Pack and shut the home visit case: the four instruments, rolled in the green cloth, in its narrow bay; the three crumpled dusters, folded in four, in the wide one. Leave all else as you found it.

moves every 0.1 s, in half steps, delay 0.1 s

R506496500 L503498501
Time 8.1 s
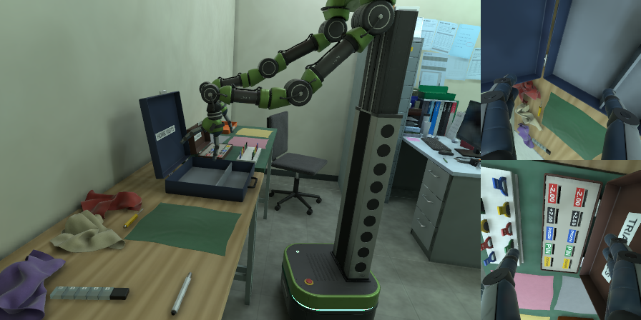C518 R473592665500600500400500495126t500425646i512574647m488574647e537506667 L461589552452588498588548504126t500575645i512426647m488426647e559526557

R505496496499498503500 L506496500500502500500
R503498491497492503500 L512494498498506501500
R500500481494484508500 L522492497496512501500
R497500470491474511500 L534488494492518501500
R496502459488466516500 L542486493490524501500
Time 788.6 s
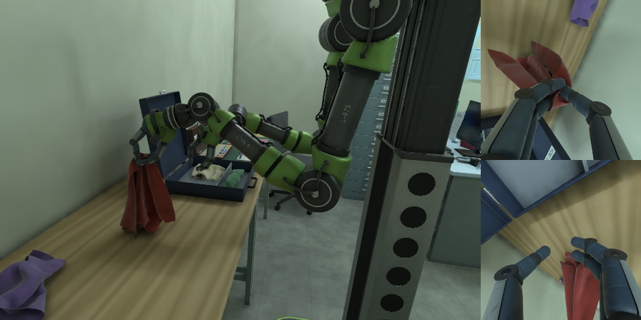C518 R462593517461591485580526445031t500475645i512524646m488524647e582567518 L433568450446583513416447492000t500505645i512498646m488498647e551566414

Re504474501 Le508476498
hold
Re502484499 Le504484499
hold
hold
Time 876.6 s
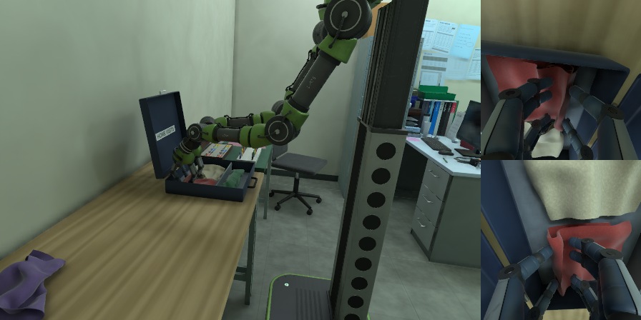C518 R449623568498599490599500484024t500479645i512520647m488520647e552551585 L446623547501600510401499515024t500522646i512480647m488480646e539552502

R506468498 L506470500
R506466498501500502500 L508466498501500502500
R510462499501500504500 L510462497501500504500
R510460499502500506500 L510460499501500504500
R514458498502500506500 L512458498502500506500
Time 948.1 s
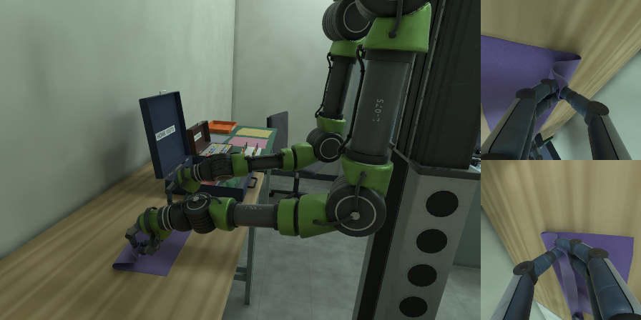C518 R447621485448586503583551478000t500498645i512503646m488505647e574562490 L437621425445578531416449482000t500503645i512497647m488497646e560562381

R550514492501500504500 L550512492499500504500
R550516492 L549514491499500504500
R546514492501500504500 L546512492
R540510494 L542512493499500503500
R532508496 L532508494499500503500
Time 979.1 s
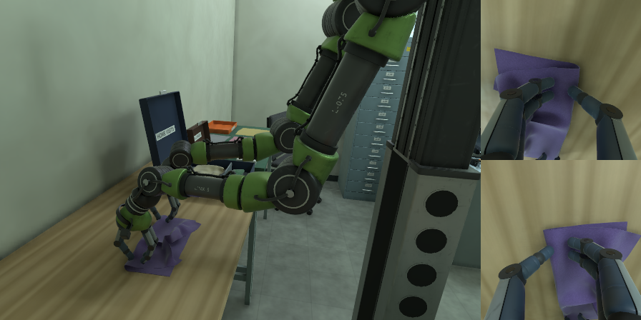C518 R440629480502600498599498486020t500481645i512518646m488518647e541554487 L436629425502600502400502504019t500519645i512482646m488483646e532557392

hold
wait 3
R502500499 L502500499
L502502499
R502502499 L502504499
R502502499 L502504499
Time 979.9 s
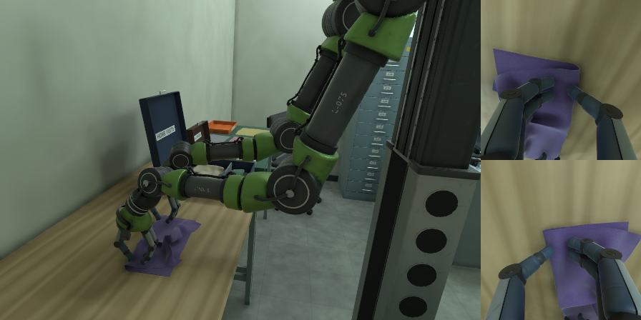C518 R440629480502600498599498486020t500481645i512518646m488518647e541554487 L436629425502600502400502504019t500519645i512482646m488483646e532557392

R502504499 L502504499
L502504499
R503504501 L502506499
hold
hold
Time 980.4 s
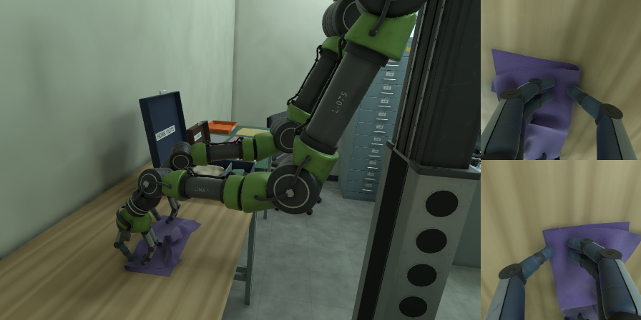C518 R440630480502600498599498486020t500481645i512518646m488518647e540554487 L436630425502600502400502504019t500519645i512482646m488483646e532557392

hold
Rt500504500i500496500m500494499 Lt500496500i500504500m500504500
L504504499
R502502499t500504500 Li500504500m500505500
Rt500504500i500496500m500495500 L504502501t500496500i500504500m500505500
Rt500504500i500496500 Lt500496500i500504500m500505500
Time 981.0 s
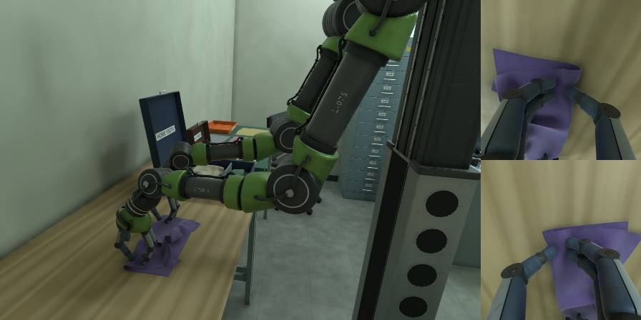C518 R440630480502600498599498486013t500484645i512515646m488513646e540554487 L436630425502600502400501504013t500516645i512485646m488486646e532557392

Rt500504500m500496500 L504504501i500504500m500505500
Rt500505500i500496500m500495500 L502504499t500496500i500504500m500505500
Rt500505500i500496500 Lt500496500i500504500m500505500
Rt500505500i500496500m500496500 Li500504501m500505500
Rt500505500i500495500m500495500 Lt500495500m500506499
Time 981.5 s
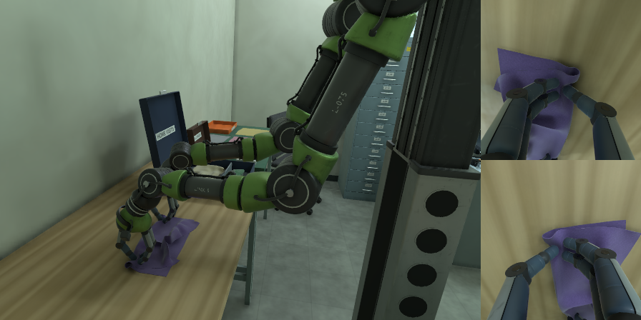C518 R440630480502600498599498486004t500489646i512512646m488507646e540554487 L436630425502600501400502504003t500511645i512490646m488491647e532557392

Rt500506500i500495500m500495500 L504504499t500495500i500504500m500506499
Rt500506500i500495500m500495500 L504504499t500499500i500506500m500507500
Rt500501499i500494500 L504504499m500507499
R504504501i500493499 Li500507500m500502499
R504504501i500492499 Lt500490496i500506497m500507496
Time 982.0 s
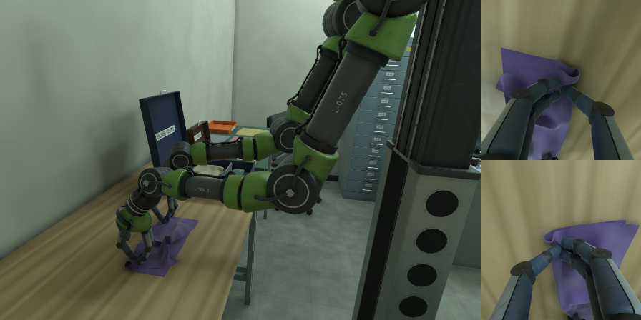C518 R440629480501600498599498486000t500492647i512509648m488504648e540554487 L436629425502600502400502503001t500512647i512493648m488495648e532557392

Rt500511496i500494497m500494497 L502504499t500478489i500514492m500516491
Rt500523489i500486492m500485492 Lt500468481i500521487m500524486
R503502501t500532481i500479487m500478487 Lt500467479i500524486m500526485
Rt500533479i500476486m500475485
Rt500530480
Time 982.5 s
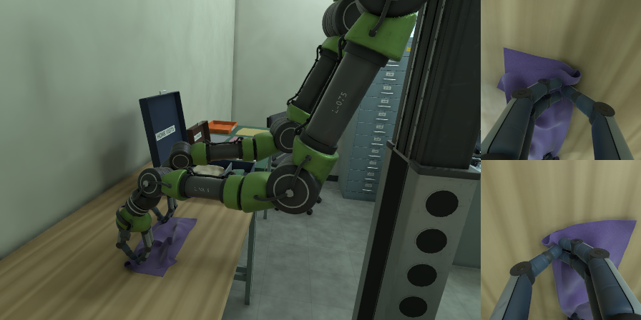C518 R440629480502600498599498486000t500494645i512505646m488502647e540554487 L436629425502600502400502503000t500511646i512494646m488496647e532557392

Ri500479488m500476485
R502502499
hold
hold
hold
L504504499
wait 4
R502500499 L502502499
R502498499 L502498499
R503492501 L502492499
R503484501 L504486499
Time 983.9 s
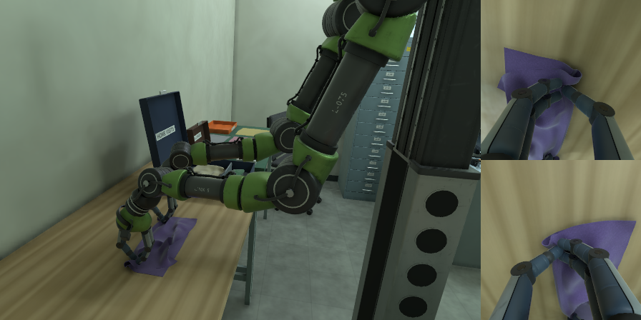C518 R440629480502600498599498486000t500495645i512504645m488502647e540554487 L436629425502600502400502504000t500511646i512494646m488496647e532557392

R503476501 L504478499
R502472499 L502474499
R502472499 L502474499
R502476499 L502476499
R502482499 L502480499
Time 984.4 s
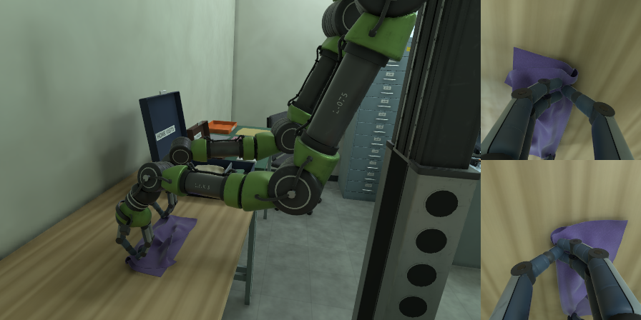C518 R440625480502600498599498486000t500495645i512503645m488501646e542555487 L436625425502600502400502504000t500511646i512494646m488496647e533557392

R502486499
L502492499
L502496499
hold
hold
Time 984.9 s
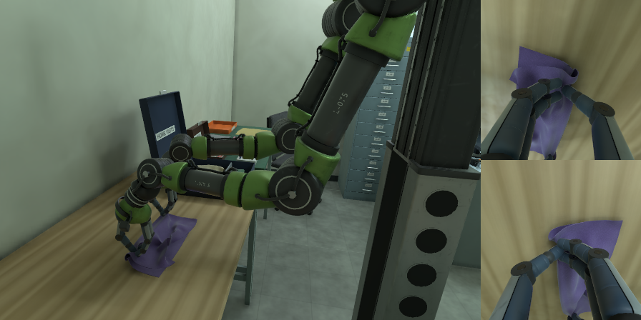C518 R440623480502600498599498486000t500495645i512503645m488501646e542555487 L436623425502600502400502504000t500511646i512494646m488496647e533558392

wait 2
R504494501 L504494501
R506488500501500502500 L506488500
R510478499 L508478499501502502500
R516470497499502504500 L512468498499502504500
R520458496499502504500 L516458497500502506500
R522452497500502506500 L518452498500502506500
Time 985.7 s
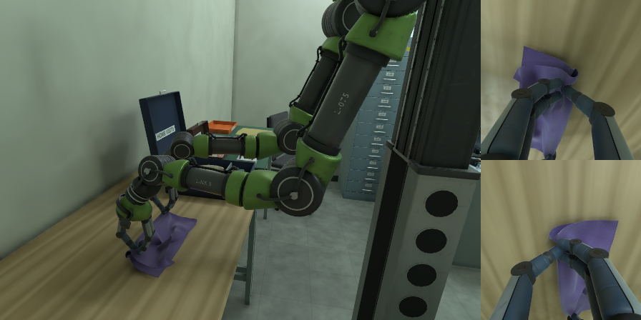C518 R441621480501600498599499486000t500495645i512503645m488501646e544556487 L437621424501600502400501504000t500511646i512494646m488496647e534558391

R524448497502502506500 L520448498
R526448496502502506500 L522448497499502504500
R530450495502502506500 L522448497499504504500
R530450495 L526450496500504506500
R534452495499502504500 L528452495
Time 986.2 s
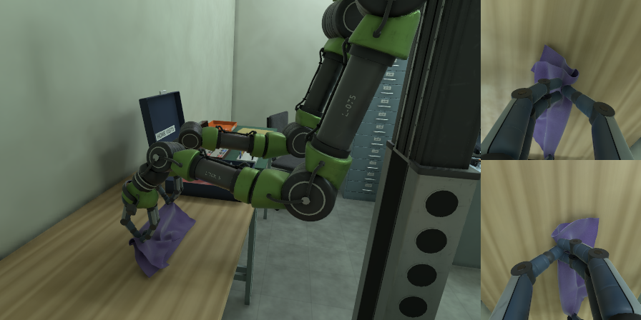C518 R446611479496600499599503484000t500495645i512503645m488501646e551558487 L440611424497600501400497505000t500511646i512494646m488496647e540559389

R536454495499502504500 L530454497501502504500
R538456494499502504500 L530454497501502504500
R538454494501502504500 L530454497501504504500
R538456494501502504500 L532456496499504504500
R538456494501502504500 L532456496499504504500
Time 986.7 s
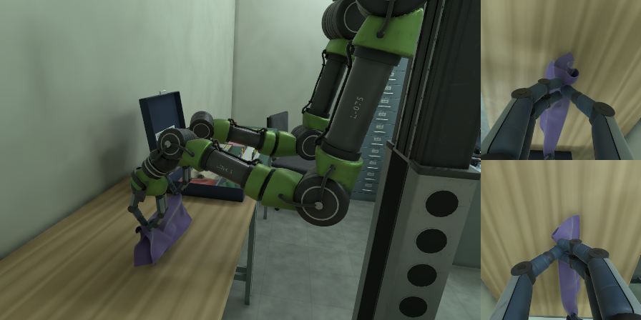C518 R453601478493600499598507483000t500495645i512503645m488501646e560560488 L446600423494600502401493508000t500511646i512494646m488496647e547561387

R541458496501502504500 L534458495499502504500
R542460495502502506500 L536460495502502506500
R546464494502502506500 L538462494502502506500
R548466493502502506500 L540466494502502506500
R546470494502502506500 L538468494500502506500
